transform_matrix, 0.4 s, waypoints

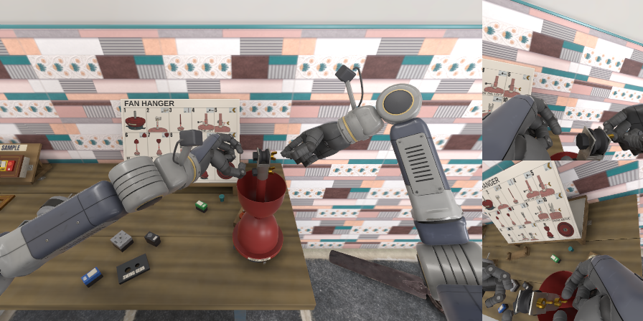R 531 -96 1088, -36 83 -43, 85 9 -53, 7, tips 17 31 107, 18 63 107, 6 44 74, -10 40 65, -22 39 59. L 529 -7 1085, 24 -82 -53, -96 -12 -25, 17, tips 17 -24 106, 17 -69 108, 6 -44 74, -10 -41 66, -21 -40 59. Base. Head 0 36. Camera 122 0 1380, 81 0 -59, 0 -100 0
right matrix: 0.395 0.845 -0.360 0.531 0.554 0.094 0.827 -0.096 0.733 -0.526 -0.431 1.088; gripper: 0.007; thumb: 0.017 0.031 0.107; index: 0.018 0.063 0.107; middle: 0.006 0.044 0.074; ring: -0.010 0.040 0.065; little: -0.022 0.039 0.059
left matrix: -0.142 -0.960 0.242 0.529 -0.566 -0.122 -0.815 -0.007 0.812 -0.252 -0.526 1.085; gripper: 0.017; thumb: 0.017 -0.024 0.106; index: 0.017 -0.069 0.108; middle: 0.006 -0.044 0.074; ring: -0.010 -0.041 0.066; little: -0.021 -0.040 0.059
base: 0.000 0.000 0.000
head: 0.002 0.627

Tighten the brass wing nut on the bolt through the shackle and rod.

right matrix: 0.204 0.947 -0.250 0.538 0.528 0.108 0.842 -0.134 0.824 -0.303 -0.478 1.109; index: 0.018 0.063 0.108; ring: -0.010 0.041 0.065; little: -0.021 0.039 0.060
left matrix: 0.084 -0.992 0.099 0.521 -0.537 -0.128 -0.834 0.031 0.839 0.017 -0.543 1.107; thumb: 0.017 -0.023 0.106; middle: 0.006 -0.043 0.074; little: -0.021 -0.039 0.059
